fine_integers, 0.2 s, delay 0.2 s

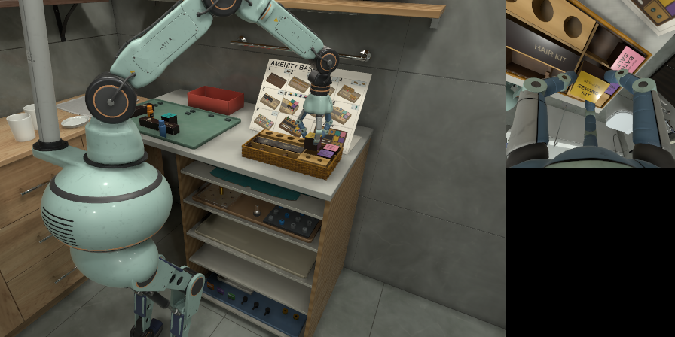R 398 -420 930, 1 0 -100, -4 -100 0, 48, tips 0 -31 146, 28 16 146, -28 16 146. Base. Camera -613 -717 1390, 77 40 -50, 47 -88 2
39780,-42033,92964,31366,-575,93,4801,0,-3141,14627,2812,1562,14633,-2837,1574,14623,0,0,0

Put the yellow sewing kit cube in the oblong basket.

39791,-42001,92169,31366,-577,97,3288,0,-2800,14534,2109,1314,14442,-2105,1288,14413,0,0,0
